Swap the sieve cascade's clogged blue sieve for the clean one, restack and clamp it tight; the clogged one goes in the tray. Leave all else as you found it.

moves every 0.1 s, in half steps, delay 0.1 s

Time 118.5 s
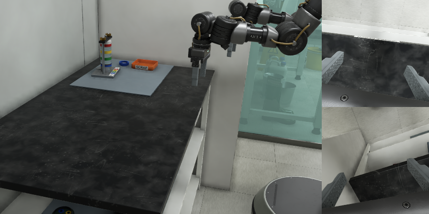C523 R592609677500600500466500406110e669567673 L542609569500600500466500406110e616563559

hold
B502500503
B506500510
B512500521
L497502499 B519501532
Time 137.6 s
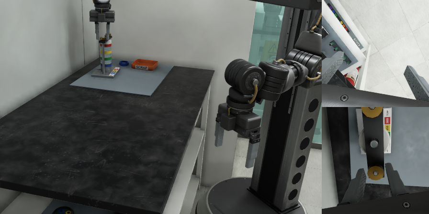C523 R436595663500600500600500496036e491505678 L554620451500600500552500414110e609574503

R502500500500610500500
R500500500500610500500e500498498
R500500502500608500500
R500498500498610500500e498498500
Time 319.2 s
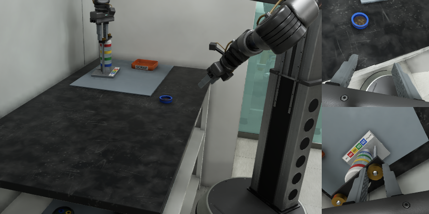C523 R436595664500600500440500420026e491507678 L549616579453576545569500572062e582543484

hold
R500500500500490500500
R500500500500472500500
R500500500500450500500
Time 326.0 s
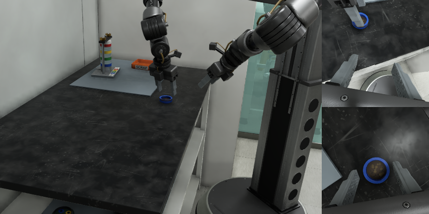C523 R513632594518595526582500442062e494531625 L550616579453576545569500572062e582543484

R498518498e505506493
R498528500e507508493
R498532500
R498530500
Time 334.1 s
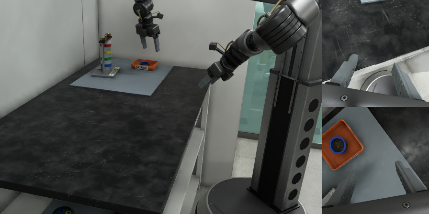C523 R493608677519595524578500438071e502502699 L550616579453576545569500572062e582543484

hold
hold
hold
hold
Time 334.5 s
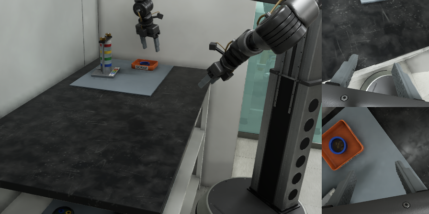C523 R493608677519595524578500438071e502502699 L550616579453576545569500572062e582543484

hold
hold
hold
hold
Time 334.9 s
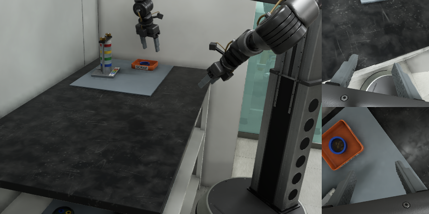C523 R493608677519595524578500438071e502502699 L550616579453576545569500572062e582543484

done
